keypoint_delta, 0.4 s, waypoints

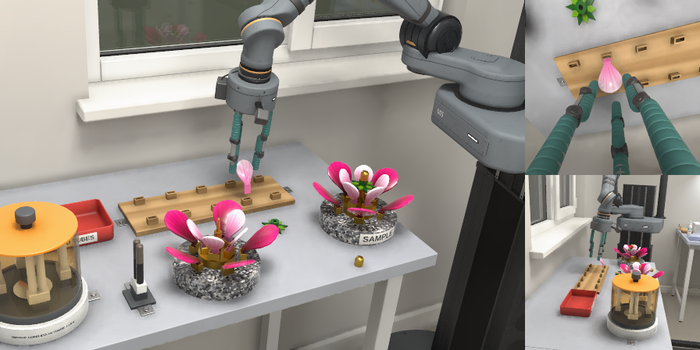R 3 647 1271, -7 99 10, -54 5 -84, 45. Base. Camera 746, 3 47 88, 100 -7 0

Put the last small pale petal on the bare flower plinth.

R485439441491499494503499513
